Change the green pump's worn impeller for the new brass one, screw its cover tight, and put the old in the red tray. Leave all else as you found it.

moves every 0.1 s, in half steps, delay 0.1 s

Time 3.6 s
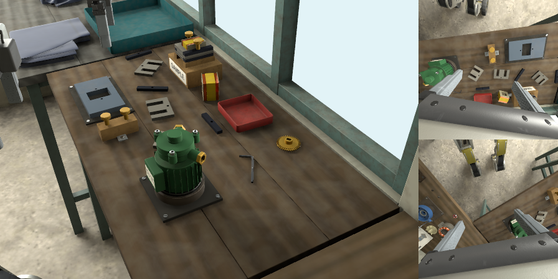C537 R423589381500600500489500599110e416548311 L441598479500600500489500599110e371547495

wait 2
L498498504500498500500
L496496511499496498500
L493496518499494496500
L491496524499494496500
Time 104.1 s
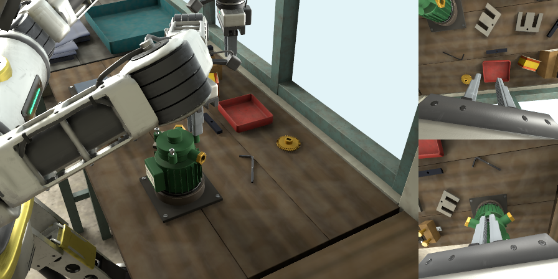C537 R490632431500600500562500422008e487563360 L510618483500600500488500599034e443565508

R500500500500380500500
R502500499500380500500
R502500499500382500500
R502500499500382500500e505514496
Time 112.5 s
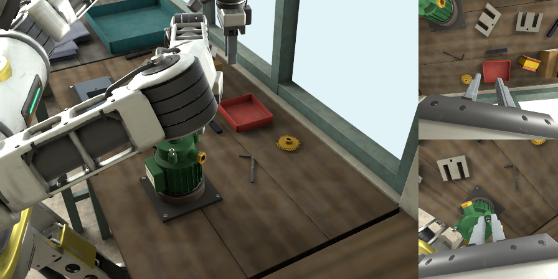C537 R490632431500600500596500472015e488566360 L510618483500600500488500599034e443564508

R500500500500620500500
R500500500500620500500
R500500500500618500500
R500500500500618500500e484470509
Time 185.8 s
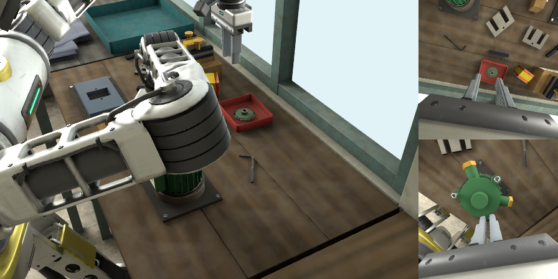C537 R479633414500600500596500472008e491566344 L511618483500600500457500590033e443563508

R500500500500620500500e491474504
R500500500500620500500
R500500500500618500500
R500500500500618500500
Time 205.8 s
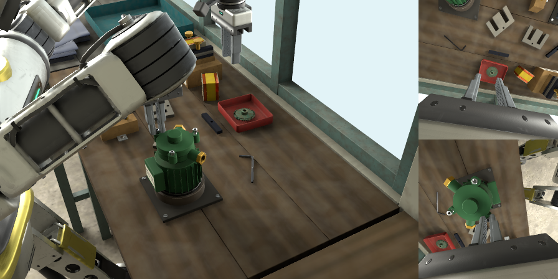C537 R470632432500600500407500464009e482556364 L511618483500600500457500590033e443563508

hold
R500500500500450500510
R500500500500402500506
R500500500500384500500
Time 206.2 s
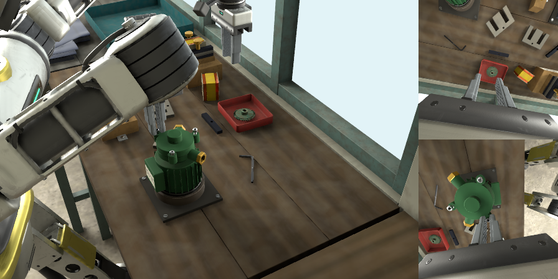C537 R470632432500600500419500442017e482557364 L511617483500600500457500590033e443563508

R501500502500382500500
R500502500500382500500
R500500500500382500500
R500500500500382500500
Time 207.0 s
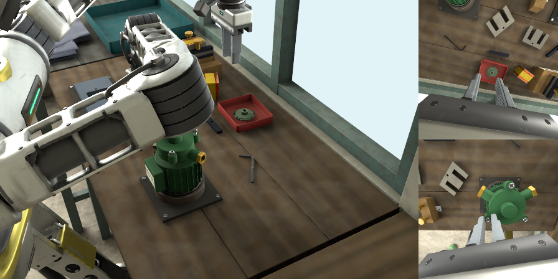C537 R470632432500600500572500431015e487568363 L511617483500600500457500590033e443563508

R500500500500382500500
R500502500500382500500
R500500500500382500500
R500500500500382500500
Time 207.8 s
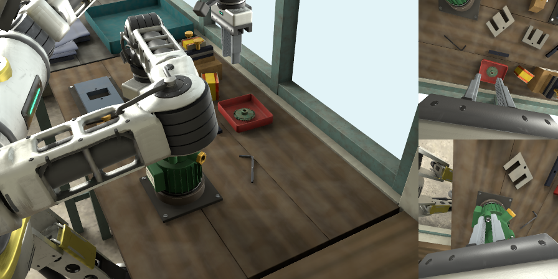C537 R470632432500600500553500585015e489575363 L511617483500600500457500590033e443563508

R500500500500382500500
R500500500500382500500
R500500500500398500485
R500502500500480500500
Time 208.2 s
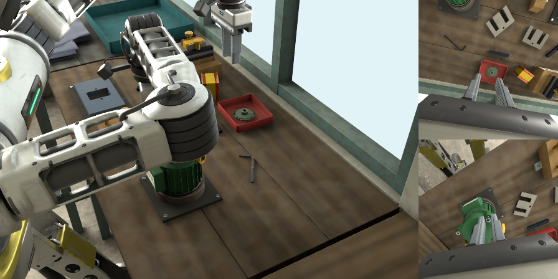C537 R470632432500600500470500595012e489578363 L511618483500600500457500590033e443563508

R500500500500568500500
R500500500500610500500
R500500500500618500500
R500502500500618500500
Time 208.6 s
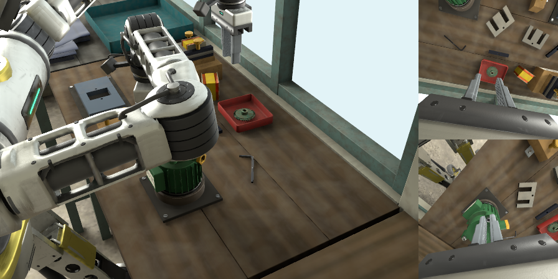C537 R470632432500600500516500599009e489577363 L511618483500600500457500590033e443563508

R500502500500618500500
R500502500500618500500
R500502500500618500500e496480501
R500502500500618500500
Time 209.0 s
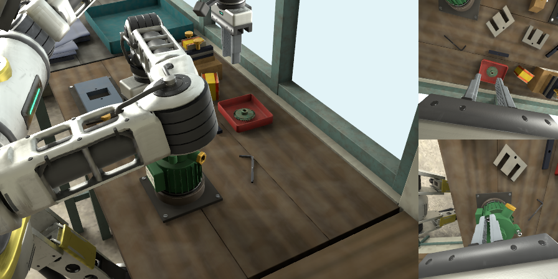C537 R470632432500600500587500550009e489575363 L511618483500600500457500590033e443563508

R501502502500620500500
R501502502500620500500
R501502502500618500500
R501502502500618500500
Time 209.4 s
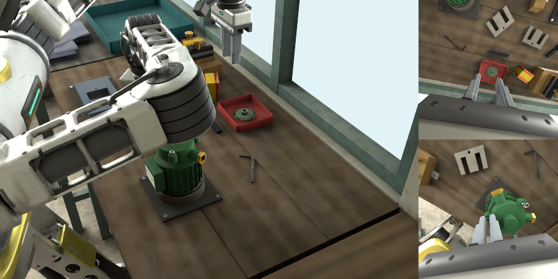C537 R470632432500600500593500464009e488571363 L511617483500600500457500590033e443563508

R501502502500618500500
R501502502500618500500
R501502502500618500500
R501502502500618500500
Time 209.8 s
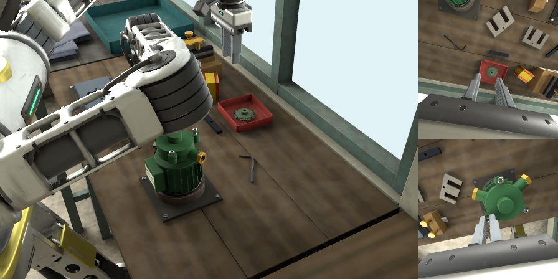C537 R470632432500600500532500405009e487567363 L511617483500600500457500590033e443563508

R501502502499618498500
R501502502499618498500
R501502502500618500500
R500502500500618500500
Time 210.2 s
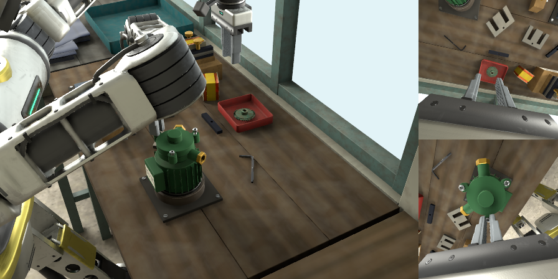C537 R470632432500600500447500415009e485562364 L511617483500600500457500590033e443563508

R500502500500610500500e484468505
R500502500500570500500
hold
R500502500500504500500
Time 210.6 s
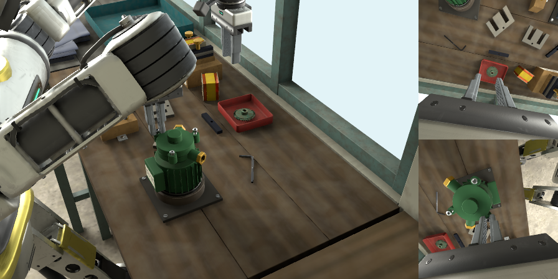C537 R470632432500600500407500464009e482556364 L511617483500600500457500590033e443563508

hold
hold
R500502500500450500510
R500502500500400500506
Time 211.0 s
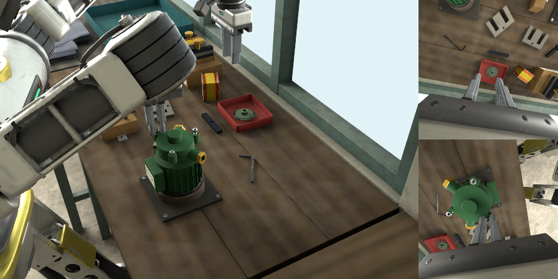C537 R470632432500600500408500461010e482556364 L511617483500600500457500590033e443563508

R500500500500380500500
R500498500500380500500
R500500500500382500500
R501500502500382500500
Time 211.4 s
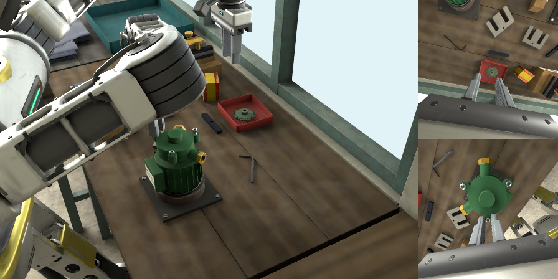C537 R470632432500600500471500404015e485561364 L511617483500600500457500590033e443563508

R503500500502382499500
R500500500502382499500
R499500498500382500500
R500500500500382500500
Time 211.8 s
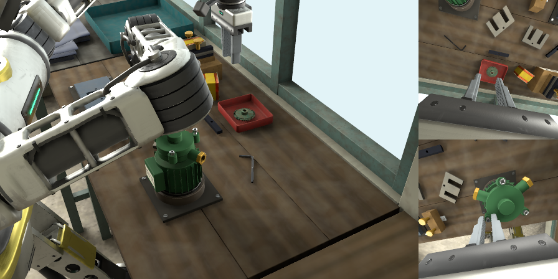C537 R470632432500600500556500417015e487567363 L511617483500600500457500590033e443563508

R500500500500382500500
R500500500500382500500
R500502500500382500500
R500500500500382500500
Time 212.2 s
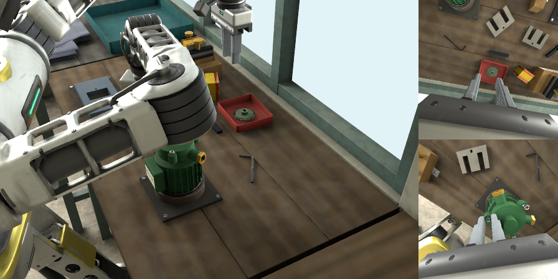C537 R470632432500600500599500490015e488571363 L511617483500600500457500590033e443563508

R500500500500382500500
R500500500500382500500
R500500500500382500500
R500500500500382500500
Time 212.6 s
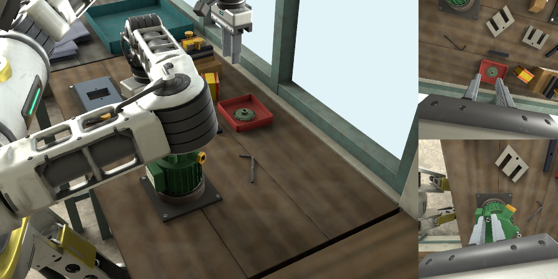C537 R470632432500600500571500570015e489574363 L511617483500600500457500590033e443563508

R500500500500382500500
R500500500500382500500
R500500500500382500500
R500500500500398500485
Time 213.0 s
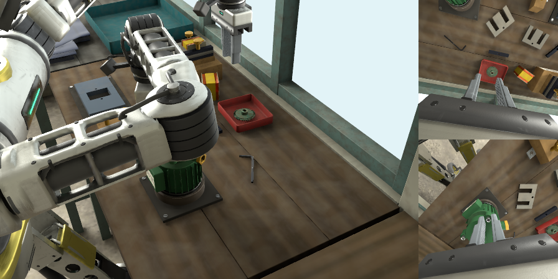C537 R470632432500600500491500600015e489577363 L511618483500600500457500590033e443563508

R500502500500478500500
R500500500500568500500
R500502500500610500500
R500502500500618500500
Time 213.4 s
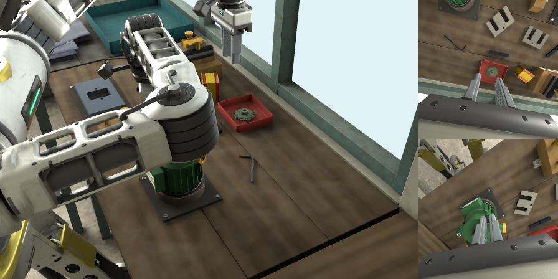C537 R470632432500600500495500600008e489578363 L511617483500600500457500590033e443563508

R500502500500618500500
R500502500500618500500
R500502500500618500500
R500502500500618500500e496480501
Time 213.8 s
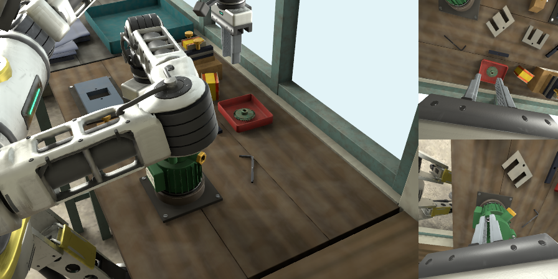C537 R470632432500600500574500568008e489575363 L511617483500600500457500590033e443563508

R500502500500618500500
R501502502500618500500
R501502502500618500500
R501502502500620500500
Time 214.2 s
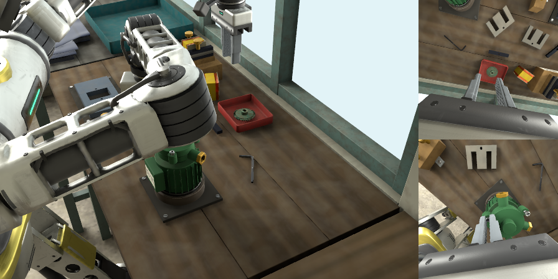C537 R470632432500600500599500486008e488572363 L511617483500600500457500590033e443563508

R501502502500620500500
R501502502500618500500
R501502502500618500500
R501502502499618498500
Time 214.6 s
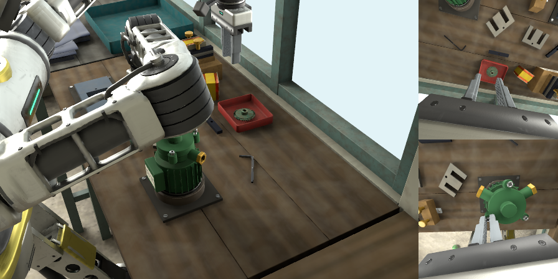C537 R470632432499600500552500414008e487568363 L511617483500600500457500590033e443563508

R501502502499618498500
R501502502500618500500
R501502502500618500500
R501502502500618500500
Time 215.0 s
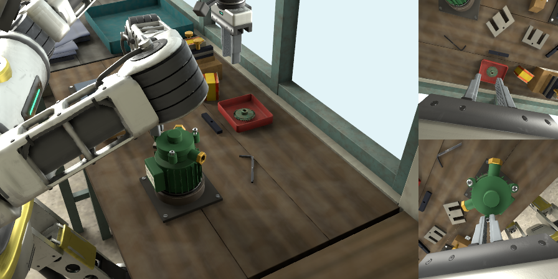C537 R470632432500600500467500406008e485563363 L511617483500600500457500590033e443563508

R501502502500618500500
R500502500500610500500e482466506
R500502500499570498500
hold
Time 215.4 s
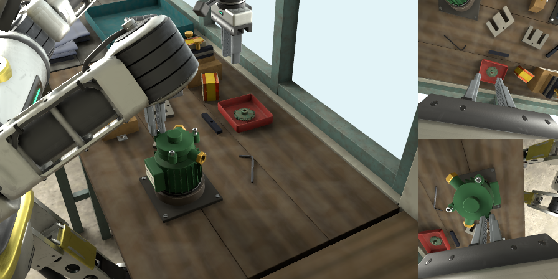C537 R470633432500600500408500460008e482557364 L511617483500600500457500590033e443563508

R500502500500504500500
hold
hold
R500502500500448500510
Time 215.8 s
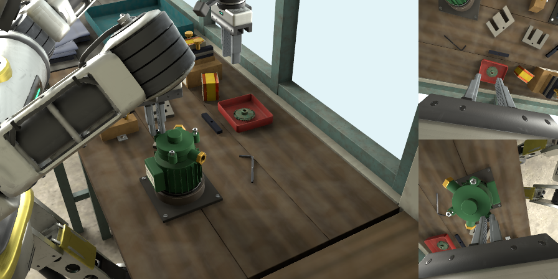C537 R470633432500600500406500465008e481555365 L511617483500600500457500590033e443563508

R500502500500400500507
R500500500500382500500
R500498500500382500500
R500500500500382500500
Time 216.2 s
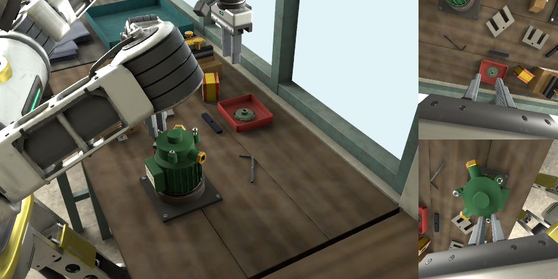C537 R470633432500600500450500413015e484560364 L511618483500600500457500590033e443563508

R500500500500382500500
R500500500500382500500
R500500500500382500500
R502500499500382500500
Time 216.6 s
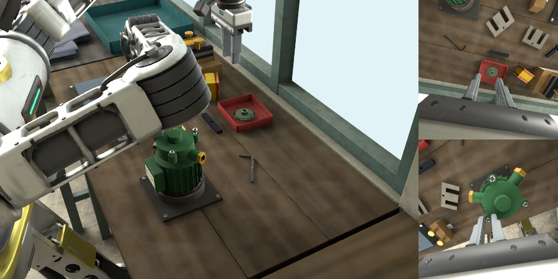C537 R470633432500600500536500407015e486565363 L511617483500600500457500590033e443563508

R501500502500382500500
R500500500500380500500
R498500501500380500500
R500500500500382500500
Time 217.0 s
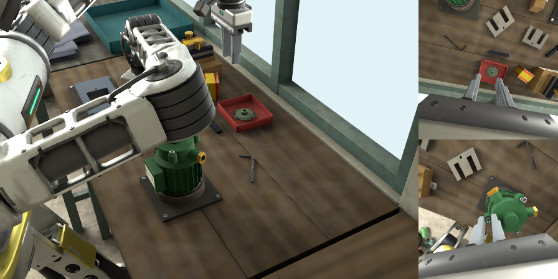C537 R470633432500600500595500469015e488570363 L511617483500600500457500590033e443563508

R500500500500382500500
R500500500500382500500
R500500500500382500500
R500500500500382500500
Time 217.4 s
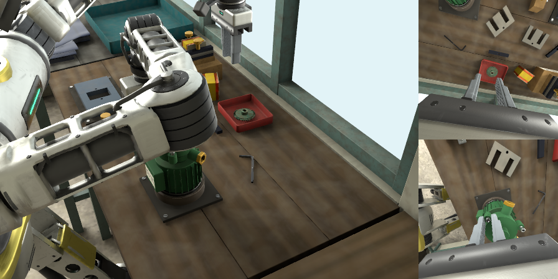C537 R470633432500600500585500553015e489573363 L511617483500600500457500590033e443563508

R500500500500382500500
R500500500500382500500
R500500500500382500500
R500500500500382500500
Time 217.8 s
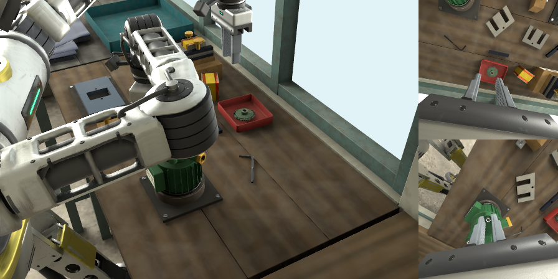C537 R470633432500600500512500599015e489576363 L511618483500600500457500590033e443563508

R500500500500398500485
R500500500498480501500
R500500500500568500500
R500500500500610500500
